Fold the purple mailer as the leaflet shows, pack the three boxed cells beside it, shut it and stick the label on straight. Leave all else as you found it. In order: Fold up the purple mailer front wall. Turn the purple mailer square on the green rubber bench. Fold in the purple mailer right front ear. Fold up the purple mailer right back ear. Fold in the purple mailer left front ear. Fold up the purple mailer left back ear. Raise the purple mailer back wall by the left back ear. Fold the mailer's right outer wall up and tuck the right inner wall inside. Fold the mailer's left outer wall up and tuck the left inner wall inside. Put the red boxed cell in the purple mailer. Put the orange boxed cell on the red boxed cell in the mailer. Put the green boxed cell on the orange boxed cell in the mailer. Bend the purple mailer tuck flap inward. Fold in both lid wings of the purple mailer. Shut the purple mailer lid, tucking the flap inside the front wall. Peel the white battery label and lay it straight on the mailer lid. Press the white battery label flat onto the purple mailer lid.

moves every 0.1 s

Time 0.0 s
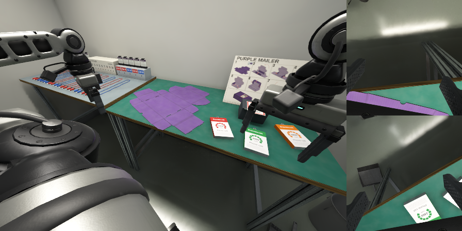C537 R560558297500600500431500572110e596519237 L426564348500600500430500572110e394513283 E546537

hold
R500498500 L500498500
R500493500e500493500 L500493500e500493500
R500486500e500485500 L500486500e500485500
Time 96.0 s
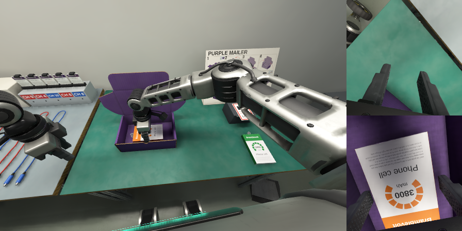C550 R471624325501600500509500400097e537542312 L412598290499600500438499578040e371526233 E491550

R501464497
R502461497500501500500
R508466496500503500500e513476504
R517474495499506500500 Le500499500
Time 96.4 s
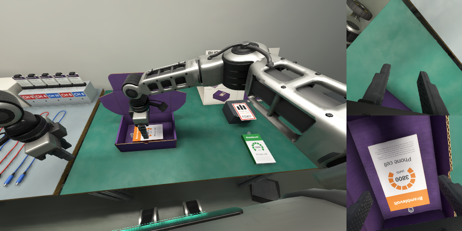C550 R472610324500600501508501400097e541533314 L412598290499600500438500578040e371525233 E491550

R532484494500511500503
R545493492500516500500e544489504 Le500504499
R553497492500519500500e549489501
R556500491499520499500e553492497 Le500499499
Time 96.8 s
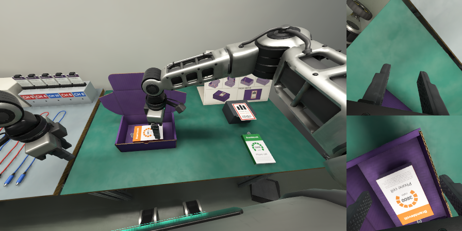C550 R490605320500600501485501401100e559528315 L412599290499600500438499578040e371526233 E491550

R556501491499521500500e554493492
R556501491499521500500
R556499491500520499503
R556501491500520499500
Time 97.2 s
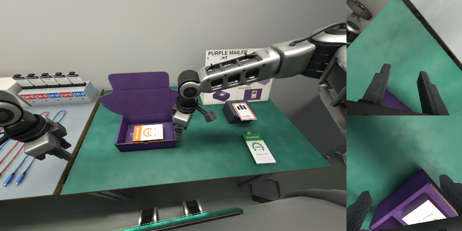C550 R515604316500600501455500410103e583525310 L412598290499600500438499578040e371526233 E491550

R556503492499520500500
R556504493499520500500
R556505494500520499500e546500465
R555508494500520499500
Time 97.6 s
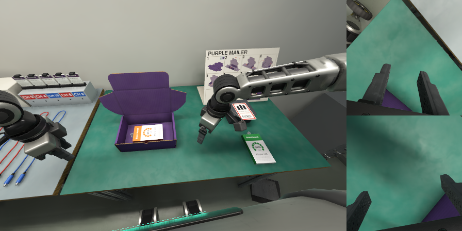C550 R539605313500600500431500428103e605526296 L412598290499600500438500578040e371526233 E491550

R555509495500520500500
R555510495499520500500
R555510495500520499500
R555510496500520499500
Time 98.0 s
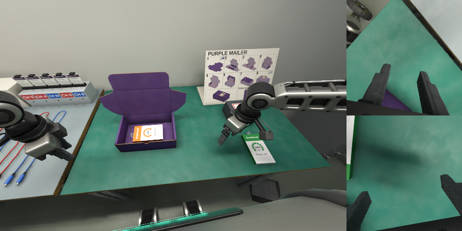C550 R560609311500600500414499449103e621529275 L412599290499600500438500578040e371526233 E491550

R555510495500520500500
R556510495500520500500
R556510496500520499500
R555510496500520499500
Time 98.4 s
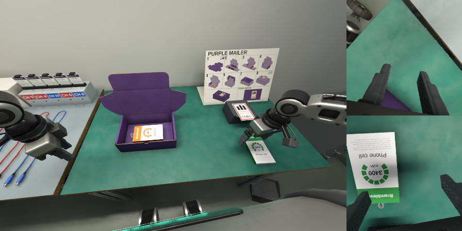C550 R587614308500600500402500481103e628532255 L412599290499600500438499578040e371526233 E491550

R542508496500515499500e503504474
R521504498500507500500e501504486
R504501500500502500500
hold
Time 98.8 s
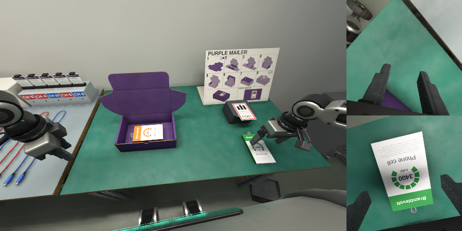C550 R599616307500600500400500495103e629533248 L412598290499600500438499578040e371526233 E491550

R499500500
R500506500
R500518500
R499525499
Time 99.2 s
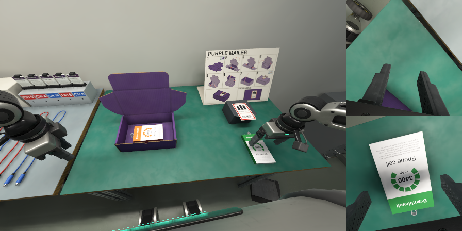C550 R599619307500600500400500495103e629533250 L412598290499600500438499578040e371526233 E491550

R499524499
R500520500
R500517500
R500512500
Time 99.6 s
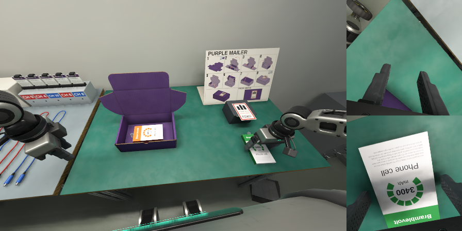C550 R598629307500600500400500495103e628533255 L412598290499600500438499578040e371526233 E491550

hold
hold
R500500500500500500479
R500500500
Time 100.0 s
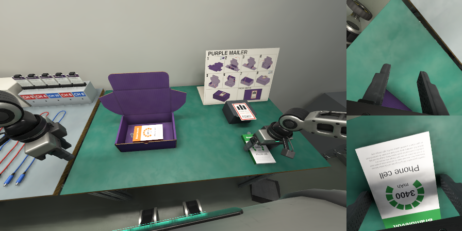C550 R598630307500600500400500495089e628533256 L412598290499600500438499578040e371526233 E491550

hold
hold
hold
hold
R500481500
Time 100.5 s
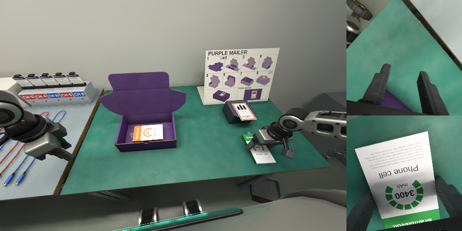C550 R598629306500600499400500495084e628533256 L412598290499600500438499578040e371526233 E491550

R499464500
R492460501500497500500
R483466501500493500500
R467476503500488500500
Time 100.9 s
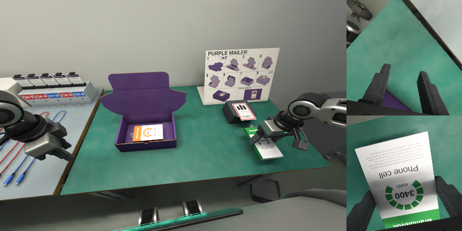C550 R593613307500600500401500488084e629532250 L412598290499600500438499578040e371526233 E491550

R454486504500484500500
R446491505499481500500
R444492506499480500500
R444492505500479500500
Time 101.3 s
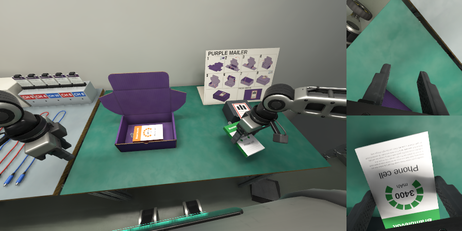C550 R570609310501600500408501460084e625531266 L412598290499600500438499578040e371526233 E491550

R444492505500479500500
R444492505500480500500
R444492505500480501500
R444492506500480501500e462496546
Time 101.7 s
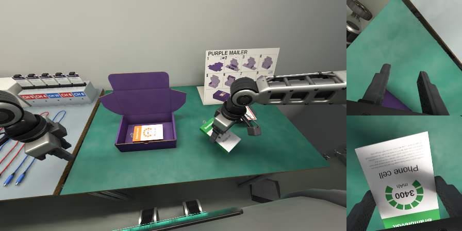C550 R546606312501600500425500434084e613530288 L412598290499600500438499578040e371526233 E491550

R444493506500480500500e457494543
R444495507500479500500e453497539
R444497507500479501500e451498533
R444498508500480501500
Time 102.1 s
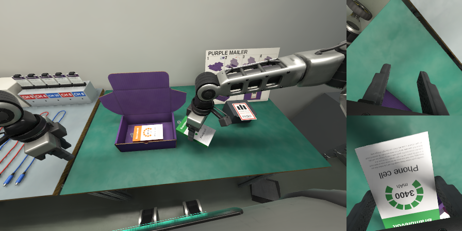C550 R521604315501600500449500414084e592528305 L412598290499600500438499578040e371526233 E491550

R443498509500480501500
R443499509500480500500
R444500510501480500500
R444500509500479501500e446503509
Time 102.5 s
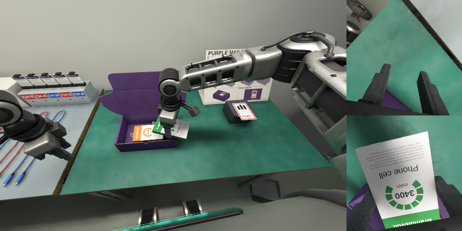C550 R496603319501600500477500403084e568530314 L412598290499600500438499578040e371526233 E491550

R445500509500479501500e447501505
R447502509501481501500
R452505509501483501500
R466513507500488500500
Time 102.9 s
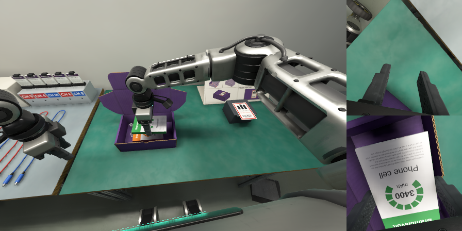C550 R475605323500600500504500400084e546532314 L412597290499600500438499578040e371526233 E491550

R481522506500493500500
R492530506
R497532505501499501500
R500526502
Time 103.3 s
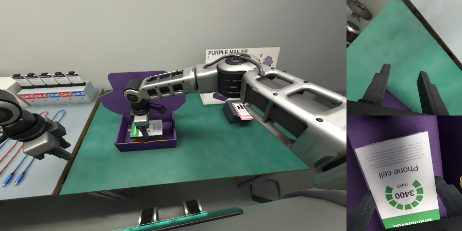C550 R471617325501600500509500400084e539540312 L412597290499600500438499578040e371526233 E491550

R501517501
R501508501
hold
hold
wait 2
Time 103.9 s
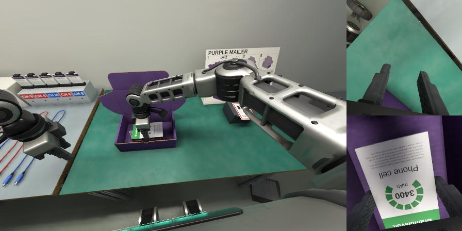C550 R471620325500600500509500400084e538542312 L412598290499600500438499578040e371526233 E491550

R500500500500500500513
hold
hold
hold
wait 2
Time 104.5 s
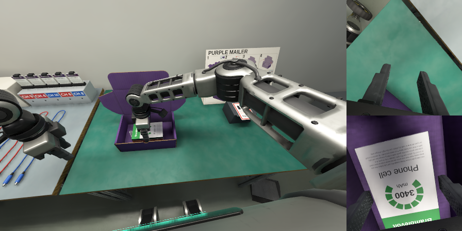C550 R471620325500600500509500400097e538542312 L412597290499600500438499578040e371526233 E491550

R501486499500500500495e502488502
R502461499e507474505
R503442499500500500495e512466505 L507502507501504496491
R504437498e511466504 L520506519504511488500e502499512
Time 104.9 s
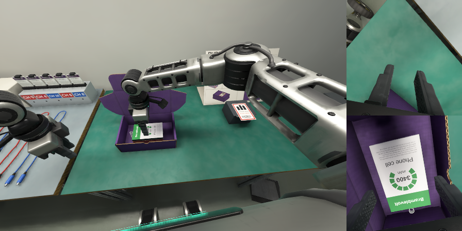C550 R472604324500600500509500400086e541536314 L414600292504600501441501581031e372527234 E491550

R504438499500500500495e509466502 L529509528507515482490e503503516
R504439498e507468500 L531510530508517481500
R503436498500500499495e504468498 L531508531509517481491
R504438498e504469496 L531509530508517481500
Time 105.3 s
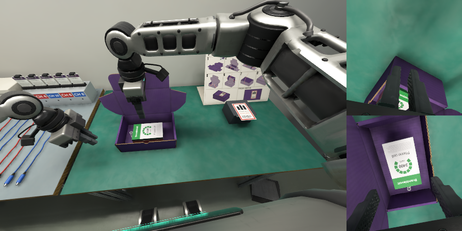C550 R474576323500600501509501400076e545520314 L427603305533594507464505593012e373526242 E491550

R504441500499500501495e505470495 L531508529508517481494
R503446504500500502500 L531507529508517480500
R503456512501500505497 L527508525507515483495
R503471524501499510500 L520510518506510488500
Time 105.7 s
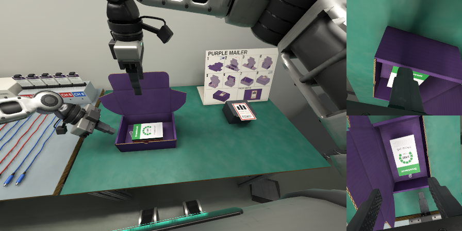C550 R475554327494600501509502400068e548509312 L440607316557582506488501599000e377532254 E491550

R504485535501499514500 L514511510504506493500
R504495541502500517500 L508512504
R503504538501500515493 L504509501
R502516527499500511500 L501508500
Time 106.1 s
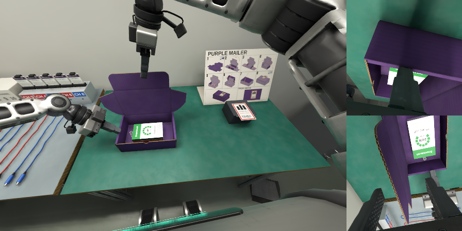C550 R477553343473596503509505401061e556514314 L442609318561579506492499600000e379536257 E491550

R500529516497500506494e507517503
R500536507496500502500
R499530502496500500500
R499515501
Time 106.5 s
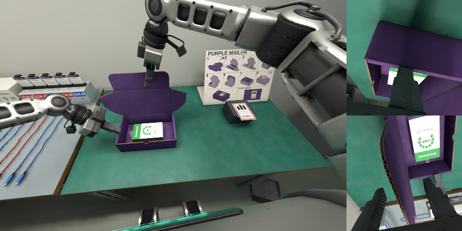C550 R477566345470595498509500400055e558521315 L443609318561579506492499600000e379536257 E491550

R500504501
hold
hold
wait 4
R500501502500500500477
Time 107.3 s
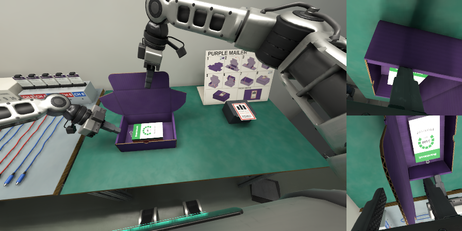C550 R477566345470595498509500400051e558522315 L443609318561579506492499600000e379536257 E491550

R500501502500500500460
R500501502500500500474
R500501501502500500500
R501501499511500501500
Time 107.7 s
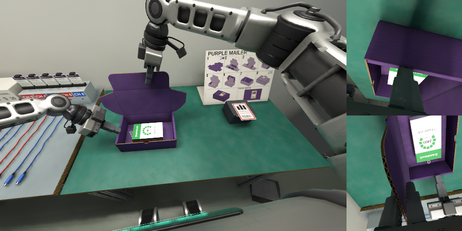C550 R477566346470595501509504400008e558522315 L443609318561579506492499600000e379536257 E491550

R501501498522501502500
R501502496527501502500
R500502496527500502500
R500503496527499502500
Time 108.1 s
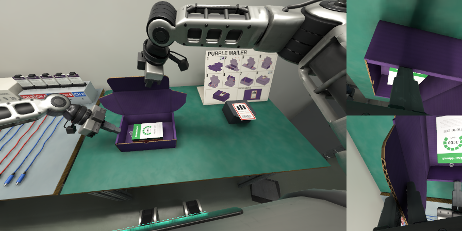C550 R477566343467587537507542410010e567519314 L442609318561579506492499600000e379536257 E491550

R501505496528500502496
R501506496528500502497e503500500
R501505499528500502505e497503501
R500505499522500502500e495507502
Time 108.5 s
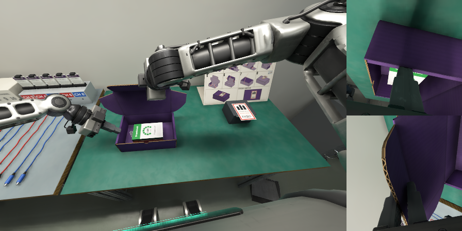C550 R478567341463564568506575434010e568518314 L443609319561579506492499600000e379536257 E491550

Re495504501
hold
hold
R500501501500500500500 L500501501500500500500
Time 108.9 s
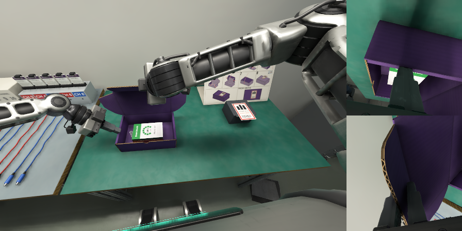C550 R477568340463560571505578437010e567519314 L442609318561579506492499600000e379536257 E491550

hold
L500501501
hold
hold
R500504502509501500500 L501505500
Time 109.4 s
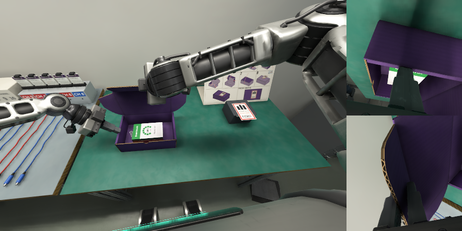C550 R477567340462560571505577437010e568519313 L442609318562579506492499600000e379536257 E491550

R500507502519501500500 L502508500499499500500
R500509500525501501500 L502509500
R500509499525500502500 L502509499499500501500
R500506499516500502500
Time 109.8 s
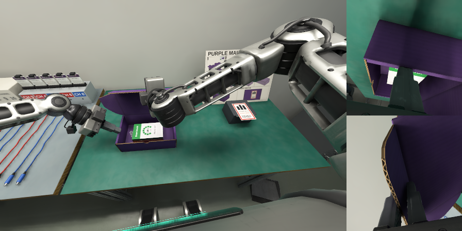C550 R478570339462534586503593464009e562526315 L443609319562579506491499600000e379536257 E491550

hold
hold
R500502502
R502502502498500499514
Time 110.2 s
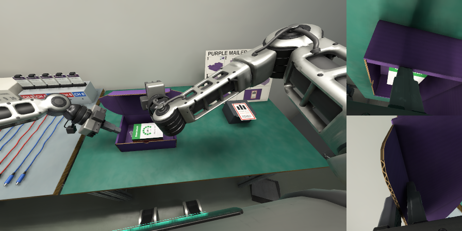C550 R478570339462529588502595469009e561527315 L443609319561579506491499600000e379536257 E491550

R511499504486500498500e519483497
R522495505473501497527
R529491504468501497500 L501509499
R533489503469499499530
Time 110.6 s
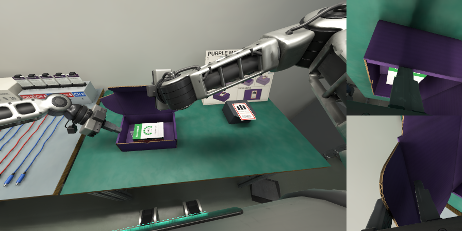C550 R485568340464557573505580440036e574519312 L443609319562578506491499600000e379536257 E491550

R537489503474497502500
R542491506479496503505
R543497508480496503500
R538503509478497502500 L497506498
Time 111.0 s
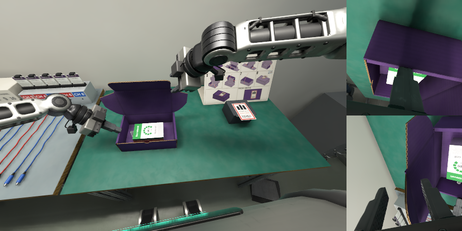C550 R503565342458577548507555417049e596516301 L443609319562578506491499600000e379536257 E491550

R528513512473499499500 L486493500
R519522514470500495500 L475478504499500501510
R511527512471500494500e477507517 L474466512499500503509
R506529509475500495492e474510518 L478465517499500506524
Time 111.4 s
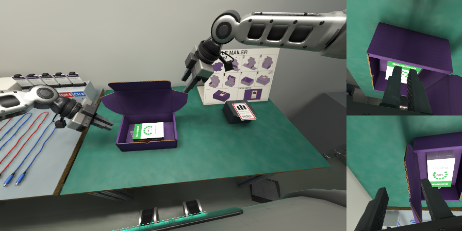C550 R513573347462592512509516402049e595518303 L435601321560580505491500600008e378533255 E491550

R500531505484500497500e479512514 L483465524499500509500
R493532502492500498493 L485466528499500512521
R489532500 L487466529499501513500e515478526
R489530499 L488468529499500512507e517476525
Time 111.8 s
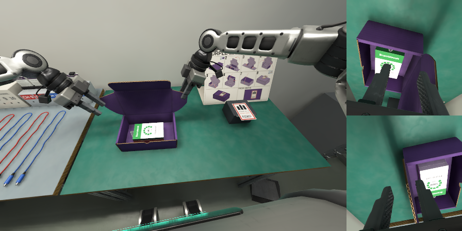C550 R511585349465594497509500400034e587524308 L429588330549587504491500600040e382525262 E491550

R493519499 L491477525499500510500e517482523
R498507500 L495488520499500508494e514492517
L502506512500500505500e510501514
L508521506500500502493e506506508
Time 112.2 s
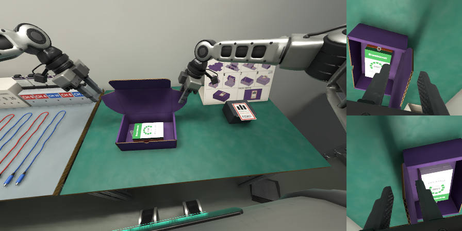C550 R509591348465594497509500400034e585526308 L426581341536593503492500600041e388520270 E491550

L510529502
L510528501
L507518500
hold
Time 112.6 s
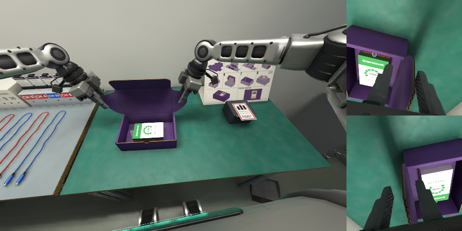C550 R509591348465594497509500400034e586526308 L430591341535593502492501600034e389525273 E491550

hold
hold
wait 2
R500500499
hold
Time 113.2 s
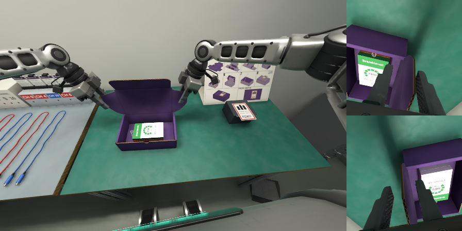C550 R509591348465594497509500400034e586526308 L430591341536593503492500600034e389525273 E491550

hold
hold
R502500499500502500495 L502500503500501500495
R504500498500503500500 L503500505500502500500
R503500499500502500495 L503500504500502500495
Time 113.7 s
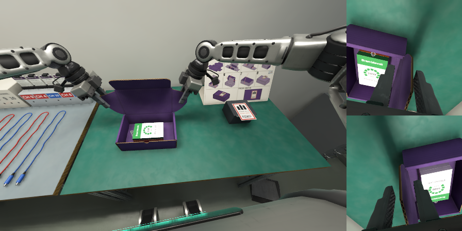C550 R510591348465594498506500400029e587526308 L431591343536593502493500600029e390525274 E491550

R501500499500503500500 L501501501500499500500
R499500495500514500495 L501501495500486500495
R499500490500526500500 L502500490500473500500
R498500488500532500495e507487495 L504499488500468500495e485489480
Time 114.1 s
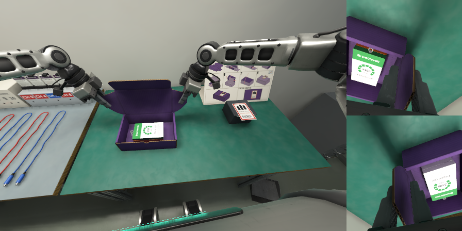C550 R510591346465594503492500400019e589524306 L432592341535594507480500598019e387524270 E491550

R496500488500533500500e502486498 L505500489500467500500e489487482
R495500489500533500496e497488500 L506500490500467500496e493486487
R494500489499533500500e491490503 L507500490500467500500
R492500490499534500497e487490505 L509499491500467500497
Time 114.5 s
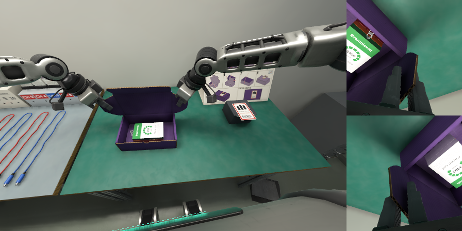C550 R508591341472594521441501419011e589519306 L434591336525594525431499573011e384518264 E491550

R490500491500534500500 L511500493500467499500
R490500493500534500497 L510500495500466499497
R489500494500533501500 L511499495500466500500
R491501495500533501500 L510500496500467500500
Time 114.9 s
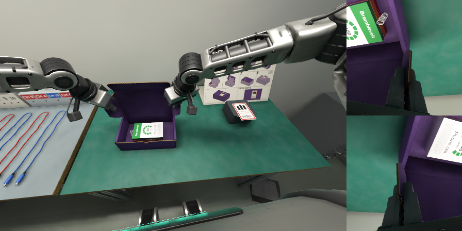C550 R503591337486593533410501457003e579517310 L439591333511593534405499532003e387513266 E491550

R491501495501532502500 L510501497501468499500
R491502495503529502500e473499506 L509501497503470498500e513495514
R491503494506526502500 L509503496506473499497
R493506491512521502500 L507506492512479499500
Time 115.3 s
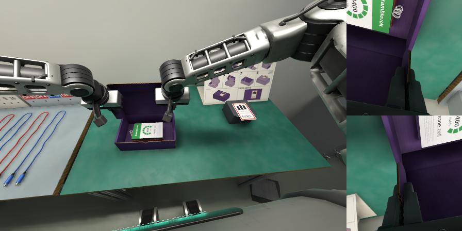C550 R499592335499591541400500499003e568517313 L443592332496591541401500489002e392511272 E491550

R495510488518514502500 L505510488518486500500
R498513486522506502500 L503513486522494501505e491529499
R501516485524501501500 L501515486523499502500e489541496
R502518486525497499500 L500517486523503503500e490547494
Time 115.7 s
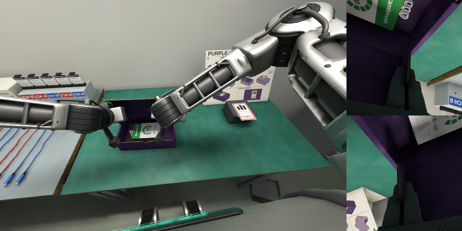C550 R498596330502573568401493510003e557521315 L444596327490573568403507478002e388523272 E491550

R503518488523494497500 L500517487522506505500
R505513492514491495500 L498511491513509507500e491533485
R506507496505489492500 L496505496504512509500e487517479
R505504498500492493500e505499500 L497502498499509506500e492505485
